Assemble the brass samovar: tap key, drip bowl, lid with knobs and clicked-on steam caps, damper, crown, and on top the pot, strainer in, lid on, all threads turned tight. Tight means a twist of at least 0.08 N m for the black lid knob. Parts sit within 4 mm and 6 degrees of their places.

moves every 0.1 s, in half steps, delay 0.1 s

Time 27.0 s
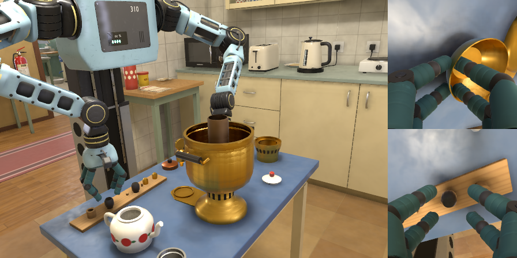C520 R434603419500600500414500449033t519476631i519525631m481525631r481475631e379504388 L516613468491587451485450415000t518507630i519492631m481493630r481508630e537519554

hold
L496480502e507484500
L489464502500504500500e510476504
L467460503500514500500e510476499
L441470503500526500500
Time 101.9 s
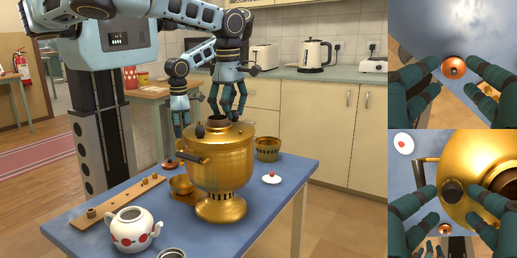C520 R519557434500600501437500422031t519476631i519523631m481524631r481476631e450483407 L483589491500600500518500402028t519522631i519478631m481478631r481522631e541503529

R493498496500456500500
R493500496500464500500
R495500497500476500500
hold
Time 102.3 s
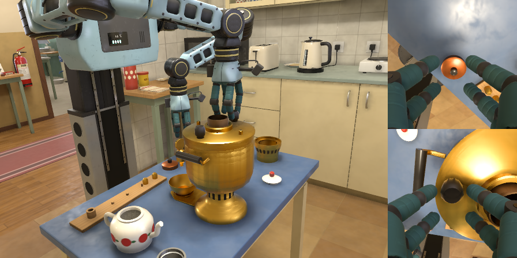C520 R518557433500600500458500409031t519476631i519523631m481524631r481476631e449483406 L483589491500600500518500402028t519522631i519478631m481478631r481522631e541503529

R497498501
hold
hold
Rt500506500i500494500m500495500r500505500
R494500501
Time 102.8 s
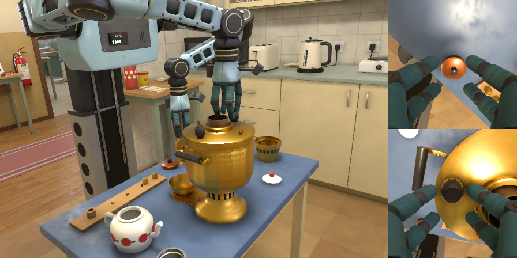C520 R518557433499600500461500408031t519476631i519523631m481524631r481476631e449483406 L483589491500600500518500402028t519522631i519478631m481478631r481522631e541503529

Rt500506500i500494500m500495500
R496498502500504500500t500504500i500496500m500495500r500505500
R500498504498530499500t500504499i500494498m500496499r500504499
R502500508498560499500t500508496i500487495m500490496r500510496
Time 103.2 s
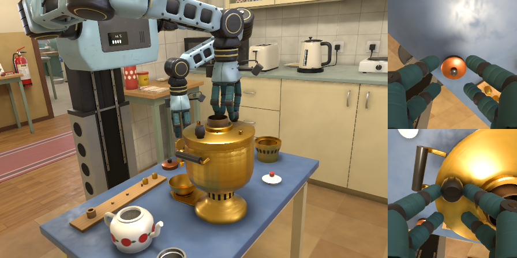C520 R518557433499600500460500408021t519481632i519519632m481518631r481482631e449483406 L483589491500600500518500402028t519522631i519478631m481478631r481522631e541503529

R506500513498592499500t500513494i500480491m500484493r500516493
R510498514501612498500t500514494i500480491m500485493e514488519
R513498513501624498500t500514495i500480492r500510496e516490520
R515498510500628500500m500494498e517492522
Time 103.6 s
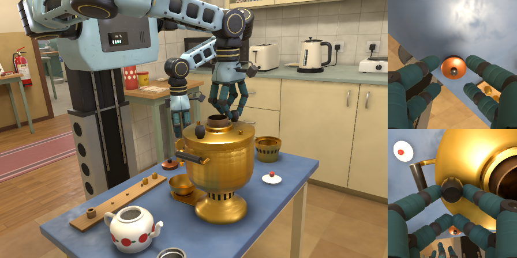C520 R519557435500600500418500442019t519482630i519517631m481506626r481494626e450482408 L483589491500600500518500402028t519522631i519478631m481478631r481522631e541503529

R517498506500628500500
R517498504498628499500
R517498499498628499500
R515498495498630499500
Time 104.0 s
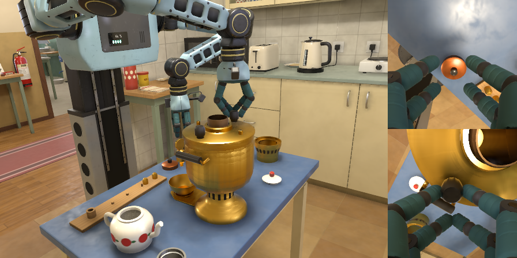C520 R523557436500600500401500515019t519482630i519517631m481506627r481494627e453481411 L483589491500600500518500402028t519522631i519478631m481478631r481522631e541503529

R514498490500630500500
R510498488500630500500
R508498484500630500500
R506498483498630499500
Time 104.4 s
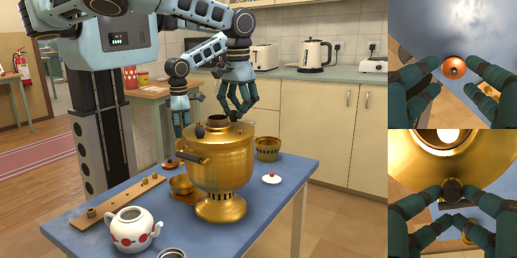C520 R526557434500600500440500580019t519482630i519517631m481506627r481494627e455481414 L483589491500600500518500402028t519522631i519478631m481478631r481522631e541503529

R503498481498628499500
R498498480498628499500e500484507
R494498480500628500500
R490498482500626500500
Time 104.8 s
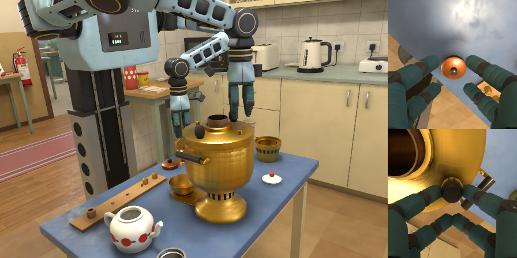C520 R526557431500600500512500599019t518482630i519517631m481506627r481494627e455479415 L483589491500600500518500402028t519522631i519478631m481478631r481522631e541503529

R488498485500612500500
R489498488500592500500
R491498492498558499500
hold
